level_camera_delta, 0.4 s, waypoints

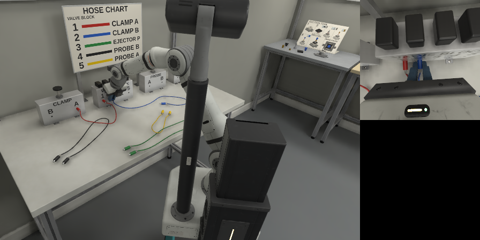R -326 605 1121, -36 85 37, 72 0 70, 12. Base. Camera 1513, 4 54 84, 100 -7 0

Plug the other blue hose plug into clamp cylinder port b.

R502499499500500499516 B500500500
